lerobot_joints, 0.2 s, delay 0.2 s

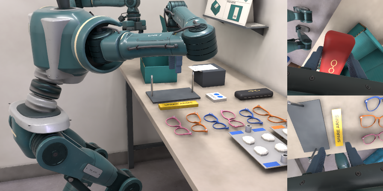R joints 104 66 -86 129 -75 100 -98, 333 -247 153, -1 -1 -100, -30 -95 1, 48. L joints 113 45 -104 102 112 -84 -36, 448 175 150, -3 -12 -99, 100 -2 -3, 56. Torso joints 256. Base. Camera -430 -1098 484, 55 75 -36, 81 -59 -1
{"right_j1.pos": 104.0, "right_j2.pos": 65.8, "right_j3.pos": -86.0, "right_j4.pos": 129.0, "right_j5.pos": -74.7, "right_j6.pos": 99.8, "right_j7.pos": -97.6, "right_grip.pos": 44, "left_j1.pos": 112.9, "left_j2.pos": 45.1, "left_j3.pos": -104.4, "left_j4.pos": 102.0, "left_j5.pos": 111.8, "left_j6.pos": -84.1, "left_j7.pos": -36.4, "left_grip.pos": 51, "t1.pos": 256.2, "forward.pos": 0.0, "left.pos": 0.0, "turn_left.pos": 0.0}

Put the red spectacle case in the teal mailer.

{"right_j1.pos": 104.0, "right_j2.pos": 65.8, "right_j3.pos": -86.0, "right_j4.pos": 128.9, "right_j5.pos": -74.6, "right_j6.pos": 99.9, "right_j7.pos": -97.7, "right_grip.pos": 44, "left_j1.pos": 104.2, "left_j2.pos": 35.1, "left_j3.pos": -100.4, "left_j4.pos": 84.1, "left_j5.pos": 113.2, "left_j6.pos": -85.3, "left_j7.pos": -72.1, "left_grip.pos": 43, "t1.pos": 255.4, "forward.pos": 0.0, "left.pos": -0.2, "turn_left.pos": 0.0}
